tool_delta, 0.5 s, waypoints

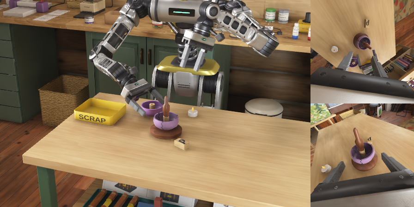R -10 729 1622, 67 47 -57, -65 0 -76, 110. L 125 565 1621, -32 92 -20, -80 -38 -47, 55. Camera 815, 0 40 92, 100 0 0

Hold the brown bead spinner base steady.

R488500492500502500500 L493544584531482605500
